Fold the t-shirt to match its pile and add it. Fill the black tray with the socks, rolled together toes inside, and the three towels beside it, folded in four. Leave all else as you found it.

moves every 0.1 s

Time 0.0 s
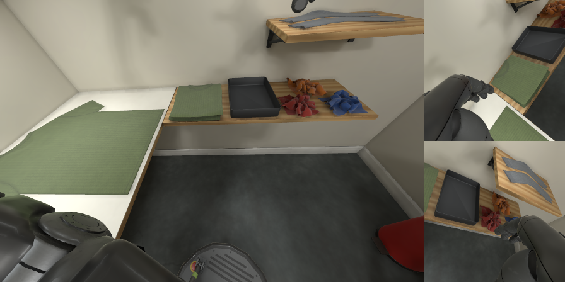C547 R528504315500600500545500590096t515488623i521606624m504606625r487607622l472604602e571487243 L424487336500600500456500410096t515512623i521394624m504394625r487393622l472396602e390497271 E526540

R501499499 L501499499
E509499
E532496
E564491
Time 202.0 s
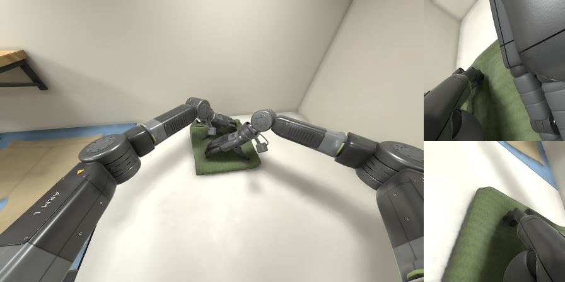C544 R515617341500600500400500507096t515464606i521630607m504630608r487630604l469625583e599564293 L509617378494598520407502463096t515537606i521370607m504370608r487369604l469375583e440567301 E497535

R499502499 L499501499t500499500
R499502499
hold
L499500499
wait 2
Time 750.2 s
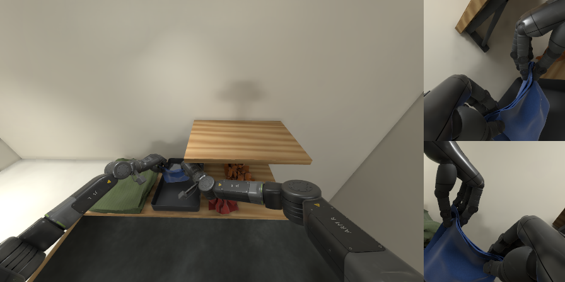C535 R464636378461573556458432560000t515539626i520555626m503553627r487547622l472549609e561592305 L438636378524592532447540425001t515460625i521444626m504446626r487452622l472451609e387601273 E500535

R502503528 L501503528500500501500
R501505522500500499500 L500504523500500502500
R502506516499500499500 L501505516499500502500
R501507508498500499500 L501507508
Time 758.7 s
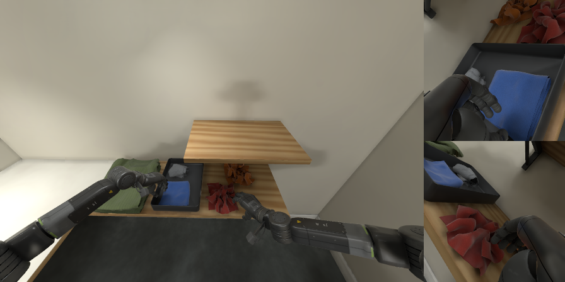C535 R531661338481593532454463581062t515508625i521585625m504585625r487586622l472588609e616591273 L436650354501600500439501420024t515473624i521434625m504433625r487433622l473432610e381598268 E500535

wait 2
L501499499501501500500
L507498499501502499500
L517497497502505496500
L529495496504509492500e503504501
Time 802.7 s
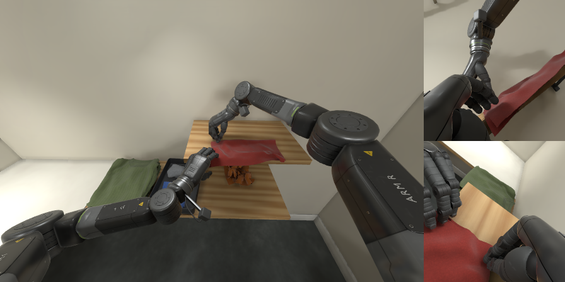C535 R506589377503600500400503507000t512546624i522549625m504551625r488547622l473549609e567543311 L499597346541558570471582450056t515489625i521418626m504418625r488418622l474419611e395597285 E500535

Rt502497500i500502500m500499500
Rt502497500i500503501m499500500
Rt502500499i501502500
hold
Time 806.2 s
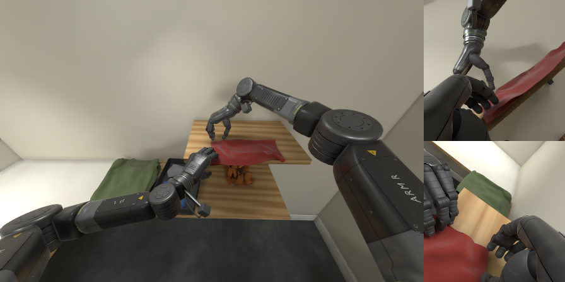C535 R506585377499600500400499507031t513523623i522570626m504569625r488569622l472571610e567542311 L499598347539564566467577445056t515489625i521418626m504418625r488418622l473419611e394594287 E500535

R501494499500500503500t501500501i499500500 L501499505i499501500
R501496499500500503500 L501499505
R501496499t501501500 L500499505i500501500
R501497498500500502500t501501500i499499499 L500497503501499499500
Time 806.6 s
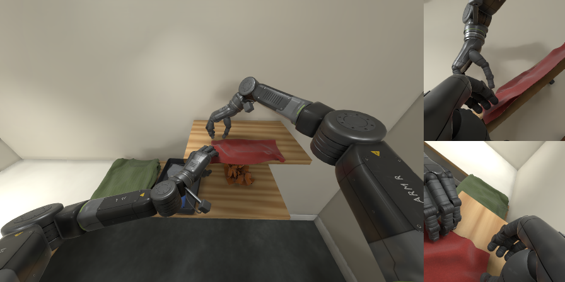C535 R506584377496600500400495507032t514523624i522570626m504570625r488569622l472572610e569543311 L499598349539564566467577445056t515489625i521418626m504418625r488418622l473419611e395594288 E500535

L501495500503499498500
Ri499499500 L501496495506500497500
L501499490508500496500
L501503488509500495500
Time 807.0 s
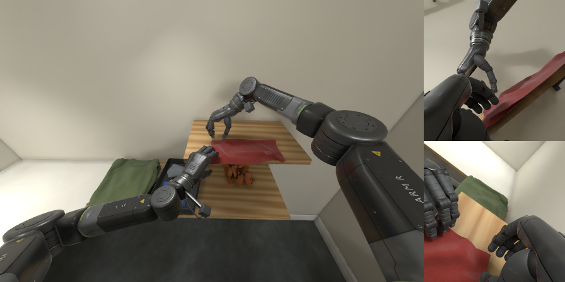C535 R506584377494600500400494507030t515524624i521569626m504570625r488569622l472572610e569543310 L499597348542557571471583451055t515489625i521419626m504418625r488418622l473419611e395598285 E500535

L501505489509500495500e501518486
L501504494506500497500e501511491
L501502497
hold
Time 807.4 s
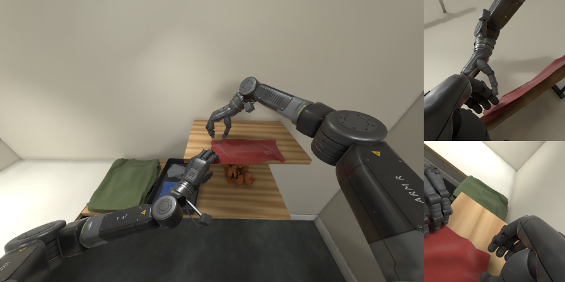C535 R506584377495600500400495507030t515524624i521569626m504570625r488569622l472572610e569543311 L500598346544550575475587457055t515489625i521419626m504418625r488418622l473419611e396603281 E500535

hold
R501500498 L501497499498500500500t500495500i500505500m500505500r500505500l499495498
R501501498 L501496499497500501500l499495498
R501503498 L501494499496500502500t500495500i500505500m500505500r500505500
R500505498 L501495500496500503500t500495500i500506500m500505500r500505500l499496498
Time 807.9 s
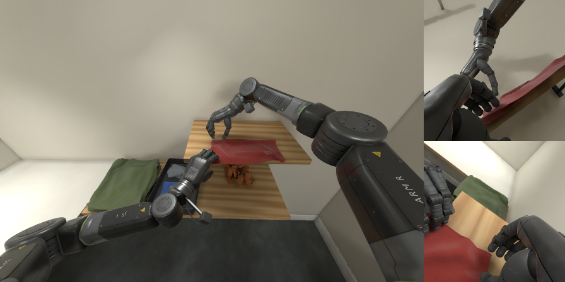C535 R506584377495600500400495508030t515524624i521569626m504570625r488569622l472572610e570543311 L500597346543553573474585454046t515484625i521423626m504423625r488422622l473418611e395601283 E500535

R500505498 L501495500496500503500i500506500m500505500r500505500l499496498
R500505497 L501495500496500502500t500496500i500506500m500505500r500505500l499494498
R500505497e502499499 L501495500496500502500t500495500i500506500m500505500r500505500l499492498
R501505497 L501495500496500502500t500495500i500506500m500505500r500505500
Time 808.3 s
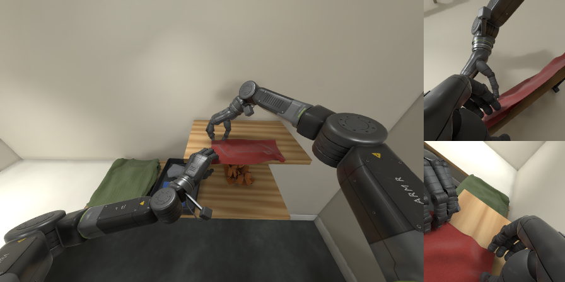C535 R506587376495600500400495508030t515524624i521569626m504570625r488569622l472572610e570544310 L500596346541558570471581449035t515480625i521430626m504429625r488428622l473415610e395598286 E500535

R501504498 L501494500496500503500t500495500i500506500m500505500r500505500
R500503498500501500500 L501495500496500503500t500495500i500507500m500505500r500505500
R500503498 L502495501496500502500t500495500i500507500m500505500r500505500
L502495501496500502500t500494500i500507500m500505500r500505500
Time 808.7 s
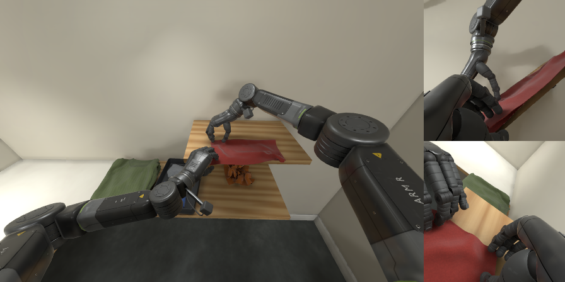C535 R506589376495600500400495508030t515524624i521569626m504570625r488569622l472572610e571544310 L500595347539563567468578446024t515474625i521437626m504434625r488434622l472410609e396594289 E500535

L502495501496500502500t500495500i500508500m500505500r500505500
L502496500496500503500t500495500i500508500m500505500r500505500
L502496501496500502500t499495500i500508499m500506500r500505500
L502496501496500502500t499494499i500509498r500505500
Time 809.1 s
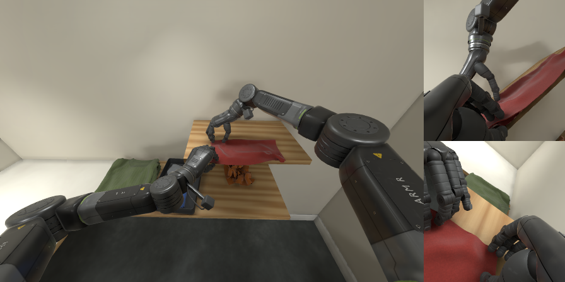C535 R506589376495600500400495508030t515524624i521569626m504570625r488569622l472572610e571544310 L501593347538568563466574441012t516469625i521444627m504439626r488440622l472410609e397590291 E500535

L501495502496500502500t499494500i500508498m500506500r500505500
L501495502496500503500t500492499m500506499r500505500
L502494502497500503500t500497499m500507499r500505500
L502495501497500502500m500507499r500505500
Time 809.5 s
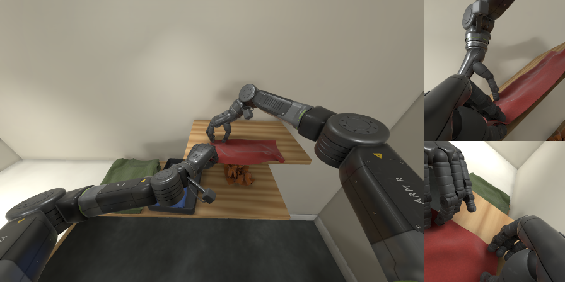C535 R506589376495600500400495508030t515524624i521569626m504570625r488569622l472572610e571544310 L501592348535573559463569437002t515465625i522451625m504445626r488447622l472410609e398586294 E500535

L501496500498500501500m500506499r500505500
L500496499m500506499r500505500
Lt500493498i499504499m501502499e500494502
Lt501486496i499507497m501502498
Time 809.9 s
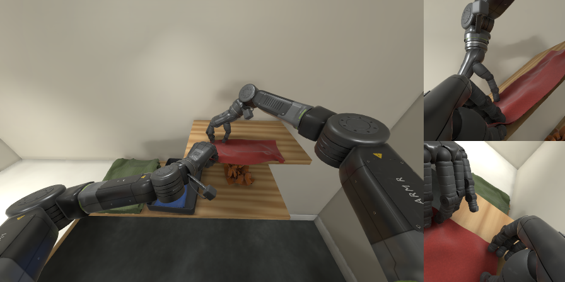C535 R506589376495600500400495508030t515524624i521569626m504570625r488569622l472572610e571544310 L501591348534574558463567436000t515467625i521452625m504450626r488452622l472410609e398584295 E500535

Lt502479493i498510496m501504497l500501500
Li498511495
hold
Ll500502500
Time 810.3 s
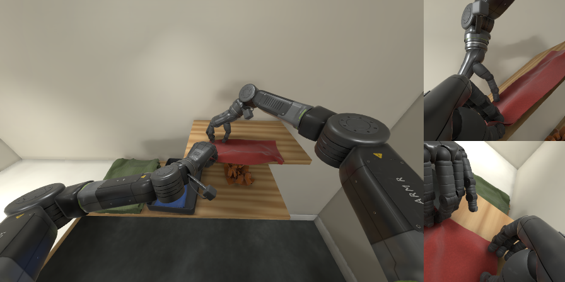C535 R506589376495600500400495508030t515524624i521569626m504570625r488569622l472572610e571544310 L501591348534574558463567436000t513464624i518451625m504450625r488453622l472412609e398584295 E500535

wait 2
Ll500501500
Ll500501500
Ll500501500
Ll500501500
Ll500501500
Ll500501500
R500500499 Ll500501500
R500501499 Ll500501500
R500502499 Ll500501500
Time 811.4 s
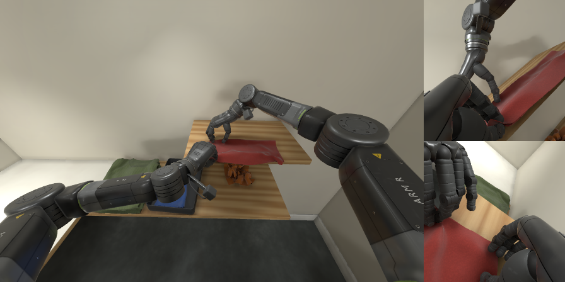C535 R506590376495600500400495508030t515524624i521569626m504570625r488569622l472572610e571545310 L501591348534574558463567436000t513464624i518451625m504450625r488453622l472416609e398584295 E500535

R500502499 Ll500501500
R500502498
R500502498 Ll500501500
R501502499
hold
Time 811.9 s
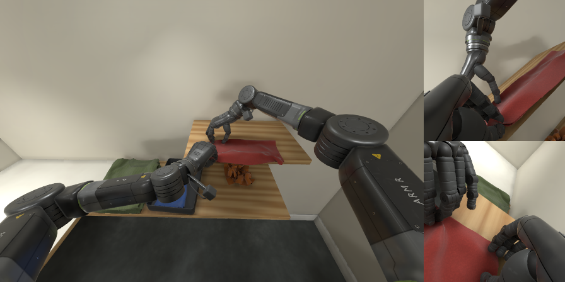C535 R506590376495600501401495508030t514524624i521569626m504570625r488569622l472572610e571545311 L501591348534574558463567436000t513464624i518451625m504450625r488453622l472417609e398584295 E500535

R500502499 Ll500501500
hold
L501499499
Ll500501500
Rt501500501
hold
Ll500501500
hold
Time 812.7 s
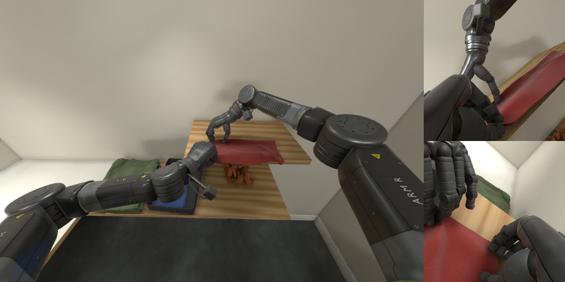C535 R506590376495600501400495508030t515524625i521569626m504570625r488569622l472572610e571545311 L502591348534574558463567436000t513464624i518451625m504450625r488453622l472420609e398584296 E500535

hold
R501503498t500506500i500495500m500496500r500495500l500496500 Ll501501500
Ri500494500l500495500
R502503499t500507499i500494499m500495500r500495500
Rt500507499i500494499m500495500r500494500l500494500 Ll500501500
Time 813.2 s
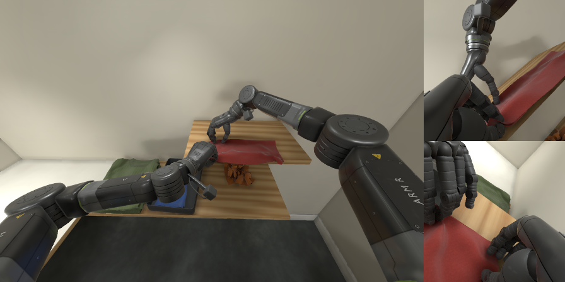C535 R506590376495600501400495508020t515529625i521563625m504565625r488564622l472567610e571545311 L502591348534574558463567436000t513464624i518451625m504450625r488453622l473420609e398584296 E500535

R501503499i500495500m500495500r500495500l500494500
Rt500504500m500495500r500494500l500494500
R501502498t500504500i500496500m500495500r500494500l501493500 Ll500501500
Rt500504500i500495500m500495500r500494500l501493500
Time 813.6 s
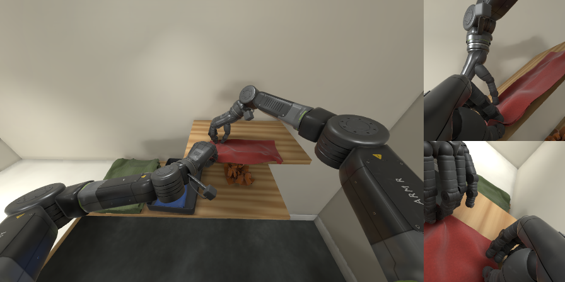C535 R507590376495600500400495508010t514533624i521558625m504559625r488557622l472559610e572545311 L502591348534574558463567436000t513464624i518451625m504450625r488453622l473421609e398584296 E500535

R501503498t501505500i500495500m500495500r500494500l500493499
R501503499t501505500i500495500m500495500r500494500l500494499 Ll500501500
R501503499t501506500i500494500m500495500r500494500l500494500
R501503499t501507499i500493499m500494499r500495499
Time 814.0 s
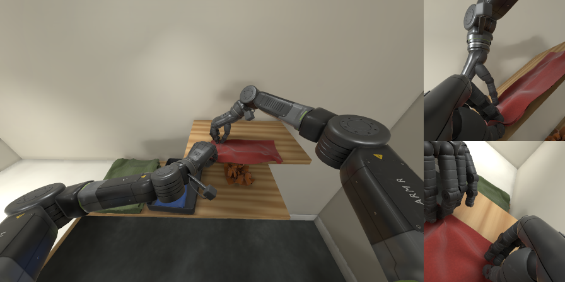C535 R507590376495600501401495508004t515535625i521554627m503554626r487550622l472551609e572545311 L502591349534574558463567436000t513464624i518451625m504450625r488453622l472422609e398584296 E500535

R501502498t500502499i500492498m501494499 Ll500501500
R501502499m501494499
Rt501505499i500497499m500498500r500499500 Ll500501500
Rt501512497i499495498m500498498 Ll500501500
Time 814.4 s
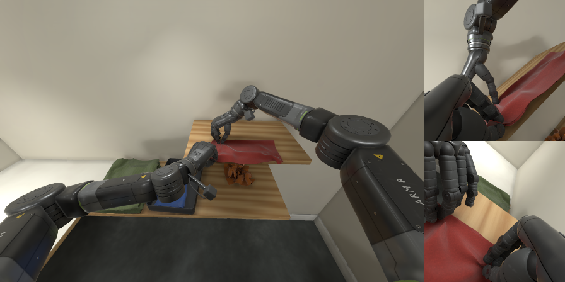C535 R507590376494600500401494508000t514535625i521549625m504551626r488547621l472549610e572545311 L502591348534574558463567436000t513464624i518451625m504450625r488453622l472423609e398584296 E500535

Rt502519494i499492497m500497497
Rt503523492i499489496m501495497 Ll500501500
Ll500501500
hold
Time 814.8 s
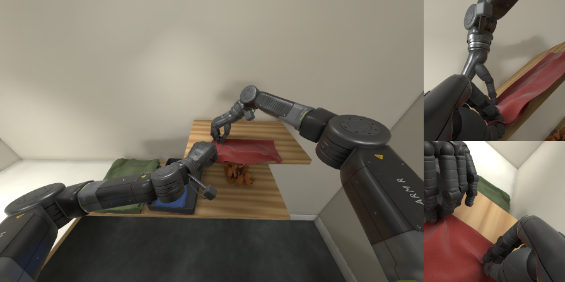C535 R507590376494600500401494508000t515539625i523550625m504551625r488547621l472549610e572545310 L502591348534574558463567436000t513464624i518451625m504450625r488453622l472424609e398584296 E500535

Rt502521492 Ll500501500
Ri497489495 Ll500501500
hold
Ll500501500
hold
Ri499487495 Ll500501500
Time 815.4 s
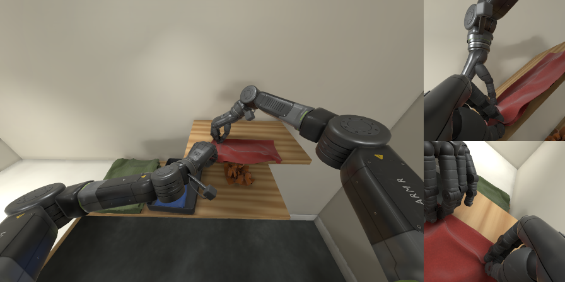C535 R507590376494600501401494508000t513540624i521551626m504551625r488547621l472549610e572545310 L502591348534574558463567436000t513464624i518451625m504450625r488453622l472426609e398584296 E500535

Ll500501500
hold
Ll500501500
hold
Ll500501500
hold
Ll501501500
hold
Ll500501500
Ll500501500
hold
Ll500501500
hold
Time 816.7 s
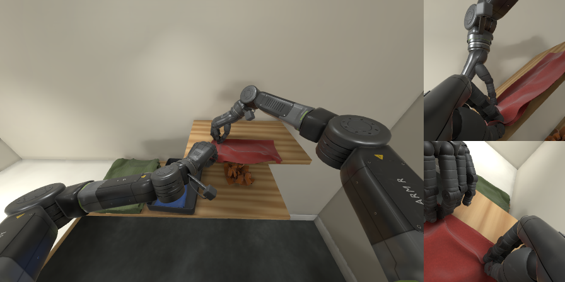C535 R507590376494600501401494508000t514539624i522549625m504551625r488547621l472549610e573545310 L502591348534574558463567436000t513464624i518451625m504450625r488453622l472429609e398584296 E500535

Ll500501500
hold
Ll500501500
hold
Ll500501500
hold
Ll500501500
hold
Ll500501500
hold
hold
Ll501501500
hold
hold
Ll500501500
hold
hold
Ll500501500
hold
hold
Ll500501500
hold
hold
Ll500501500
hold
hold
Ll500501500
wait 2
Ll500501500
hold
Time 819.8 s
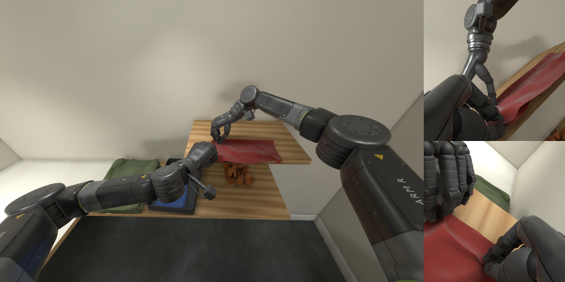C535 R507590376494600501401494508000t514539624i522549625m504551625r488547621l472549610e573545310 L502591348534574558463567436000t513464624i518451625m504450625r488453622l472437609e398584296 E500535

hold
Ll500501500
hold
hold
Ll501501500
hold
hold
Ll500501500
hold
hold
Ll500501500
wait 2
Ll500501500
hold
Ll501501500
Ll501501500
hold
Ll500501500
hold
Ll500501500
hold
Ll500501500
Ll500501500
hold
Ll500501500
Ll501501500
hold
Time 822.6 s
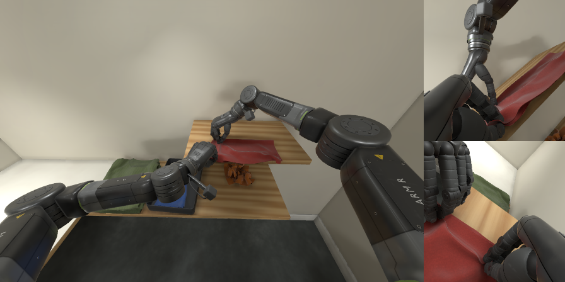C535 R507590376494600501401494508000t514539624i522549625m504551625r488547621l472549610e573545310 L502591348534574558463567436000t513464624i518451625m504450625r488453622l472443609e398584296 E500535

Ll500501500
hold
hold
Ll500501500
hold
Ll501502500
hold
hold
Ll500501499
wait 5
R501495499500500500500 L501492500499500501500
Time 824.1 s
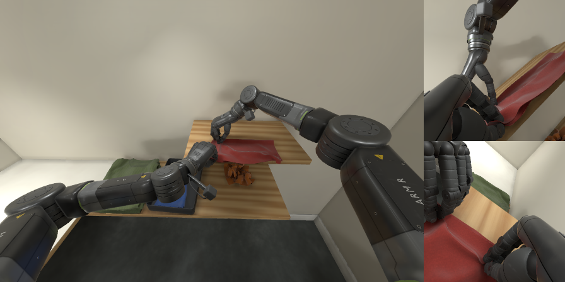C535 R507590376494600501401494508000t514539624i522549625m504551625r488547621l472549610e573545310 L502591348534574558463567436000t513464624i518451625m504450625r488453622l473446608e398584296 E500535

R501487499500500502500 L502483500
R501477500501501504500m500494497 L503472501499500501500
R501470501501502506500 L505466501498501502500
R502466500501502507500 L506462500498501502500
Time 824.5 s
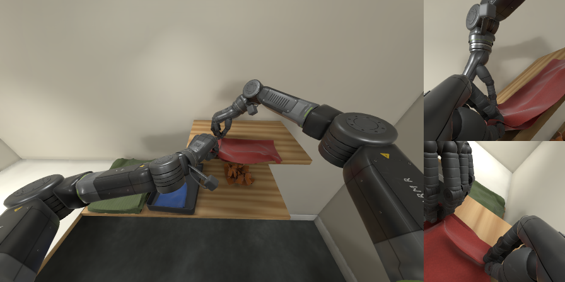C535 R507583377490599501401490509000t513540624i522549625m504551625r488547621l472549610e574543309 L503582349533576556461565435000t513464624i518451625m504451625r488453622l473446608e399577299 E500535

R503466500501503508500e505489497 L507462500497501502500l500499500e508469512
R504466500501503508500 L507462501497501502500e509469511
R504466500501503508500 L507462501497501502500e509469510
R504466499501503508500 L507463500498501501500e509471508
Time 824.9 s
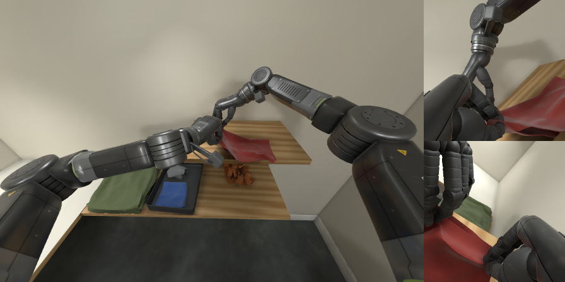C535 R508570377479598503403479513000t513540624i522549625m504551625r488547621l472549610e576539308 L505567350532579552459561433000t513464624i518451625m504451625r488453622l473445608e403565303 E500535

R503466499501504508500 L506462500498501501500e510472507
R502466499501504507500e505497498 L504462500498501502500e508473505
R501465499501503507500 L501462499498501501500e506474503
R500465499501503507500 L499462499498501501500
